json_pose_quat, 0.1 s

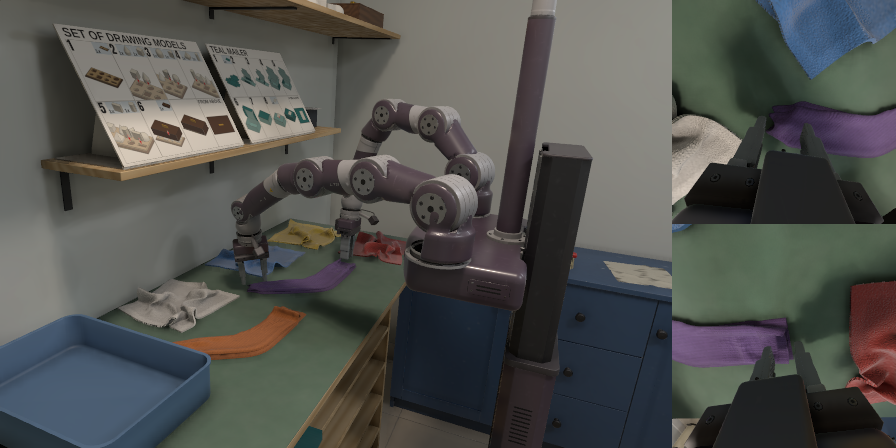R 436 -305 902, 1 10 -99, 0 -99 -10, 30. L 608 -4 898, 2 -20 -98, -80 -60 10, 50. Base. Camera -75 1094 1463, 35 -89 -29, -92 -38 5
{"right": {"position": [0.436, -0.305, 0.902], "rotation": [0.052, -0.999, 0.001, -0.003], "gripper": 0.030}, "left": {"position": [0.608, -0.004, 0.898], "rotation": [0.084, 0.892, -0.441, 0.052], "gripper": 0.050}, "base": [0.000, 0.000, 0.000]}

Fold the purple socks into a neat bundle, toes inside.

{"right": {"position": [0.436, -0.304, 0.902]}, "left": {"position": [0.609, -0.003, 0.889], "rotation": [0.084, 0.892, -0.441, 0.053]}}
